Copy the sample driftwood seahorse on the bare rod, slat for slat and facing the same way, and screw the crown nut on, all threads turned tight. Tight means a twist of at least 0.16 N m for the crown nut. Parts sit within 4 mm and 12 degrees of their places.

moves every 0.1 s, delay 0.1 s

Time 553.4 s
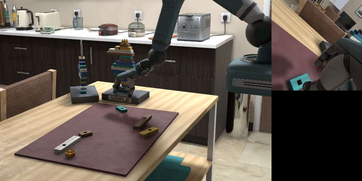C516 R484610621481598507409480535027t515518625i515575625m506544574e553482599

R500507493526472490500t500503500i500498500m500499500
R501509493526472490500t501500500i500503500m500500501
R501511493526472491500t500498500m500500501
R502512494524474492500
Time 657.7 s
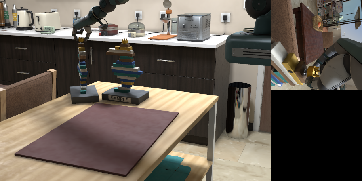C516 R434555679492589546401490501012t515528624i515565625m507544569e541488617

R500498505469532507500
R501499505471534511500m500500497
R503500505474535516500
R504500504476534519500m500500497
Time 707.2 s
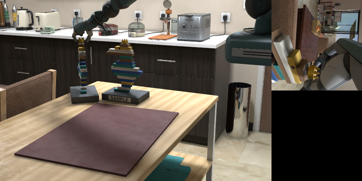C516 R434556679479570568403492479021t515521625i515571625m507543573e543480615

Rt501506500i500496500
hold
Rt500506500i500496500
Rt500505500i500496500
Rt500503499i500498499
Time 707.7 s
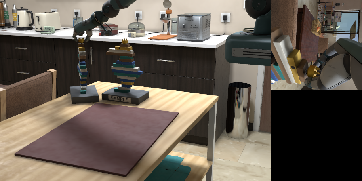C516 R434556679479571568403492479013t515527625i515568625m507543574e543480615

Rt501508497i501492498m500500498
Rt501514496i502487497m500500497
Rt501516495i502485496m500500497
R500499500497502500500t501515496m500500497
R498498503484510499500t501515496m500500497
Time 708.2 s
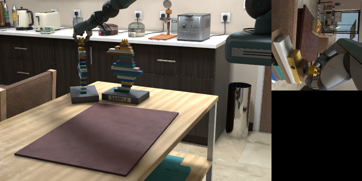C516 R434556679480572566402491480011t515528624i516566625m507543571e542480615

R497497505470520498500m500500497
R498496506465526500500t502516496m500500497
R498497506466530503500
R500498505468533508500m500500497
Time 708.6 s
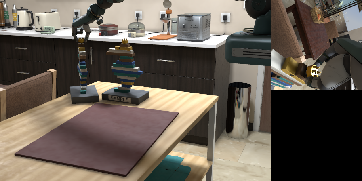C516 R434556680497596529403491520011t515528624i516566625m507543567e540493618

R501499505471534512500
R502500505474534515500
R503500504476534519500t503516495m500501498
R504501503478533523500
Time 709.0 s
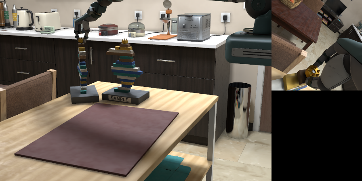C516 R434556680485599497424490564011t514528624i516566625m507543565e541495620

R505502502480531527500
R505503501482528531500
R506504501485523533500
R504503501491514522500t505516496m500501499
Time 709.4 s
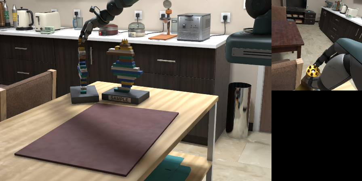C516 R435556680436575486468491594012t514528624i516566625m507544563e545480619

hold
hold
hold
R500499501501499499500t502508498i501493498
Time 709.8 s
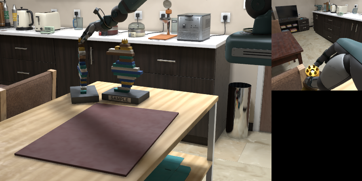C516 R435557680430570486473492596012t515528624i516566625m507545562e546480619

R499499501502498496500t499500500i500500501
R496498501506490484500t500498500i500502500
R494497501512481472500t500497500i500504500
R494497500516475469500t500497500i500504500
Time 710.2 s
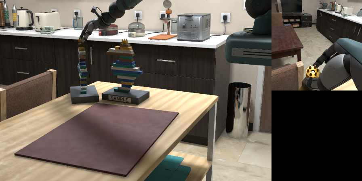C516 R434556680444582485461490592016t515525625i516567625m507545562e545481620

R495497499519470471500i500502500
R496498497521468476500
R497499496523466480500
R497499495525466483500t500499500m500499502
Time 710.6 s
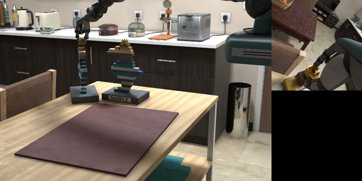C516 R434556680490599502418490556019t515523625i516570625m507545562e540496620

R498500495527466487500i500501500m500499506
R500501495530467491500i500502500
R501502494533468495500m500500506
R502503494536471499500m499500506
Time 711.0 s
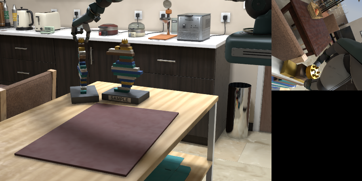C516 R434556680493590543401490504020t515522625i516571625m507544569e541488617

R503504494535476502500
R503502497522487502500m500499503
R501500499508496501500m500500502
Rm500500501
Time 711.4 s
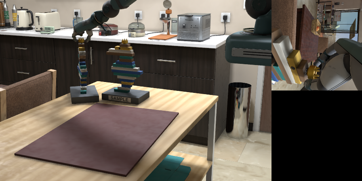C516 R434556679478570568403491479020t515522625i516572625m506543574e543480615

hold
Rt500506500i499496500
hold
hold
Ri500496500
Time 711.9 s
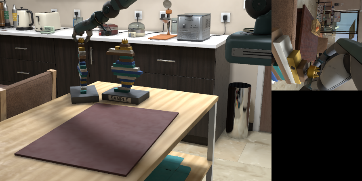C516 R434556679479570568403491479015t515526625i515569625m506544574e543480615

Rt500500499i500496500
Rt500502499i500499500
Rt501508498i501494498m500500499
Rt501514497i502489497m500500497
R500500501497501499500t502517496i502486496
R498498503483510498500m500500497
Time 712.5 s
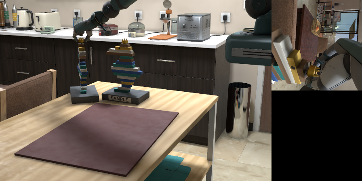C516 R434557679479571567403491479012t515528624i516567625m506544572e543480615

R497497505469520498500i502486496m500500497
R497497506465526500500m500500497
R498497506466530503500m500500497
R500498506468533508500m500500497
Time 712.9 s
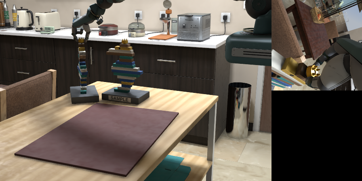C516 R434556680497596529403491521012t515528624i516566625m506544568e540493618

R501499505472534512500
R502500504474534515500m500500497
R503501504476534519500
R504501503478533523500
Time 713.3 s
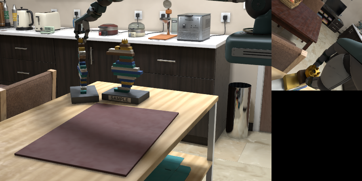C516 R434556680480598493429491569012t514528624i516566625m506544565e542492620

R505502502480531527500t504516496i501488497m500501498
R505503502483528531500
R506504501485523533500
R504503501491514522500
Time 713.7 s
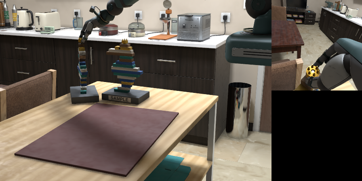C516 R435556680436575486468491594012t514528624i515566625m506545563e546480619

hold
R500500501
hold
Rt502512497i501490498
Rt501504499i501497499
R499499501502498496500t500499500i500501500
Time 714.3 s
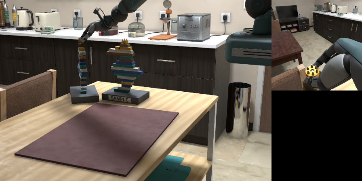C516 R435557680430570486472491596012t515528624i515566625m506545563e546480619

R496498501507490484500t500497500i500503500
R494497501512481472500t500496500i500505500
R494497500516475469500i500503500
R495497499518471471500t500498500
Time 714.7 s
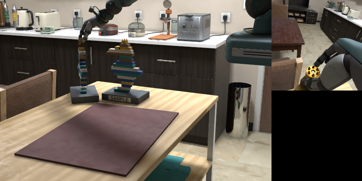C516 R434556680462591487446490584019t515523625i515570625m506545563e544486620

R496498498521468475500
R496499496523466480500
R497500495525466484500t500499500m500499504
R498501494528466487500i500501500m500498507
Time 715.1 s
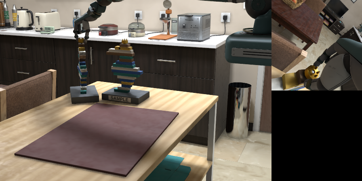C516 R434556680495599511411491544020t515522625i515570625m506544563e540497620

R500500495531467491500m500498507
R501501494533469494500m500500506
R502503494535472498500m500501505
R503504494535476502500
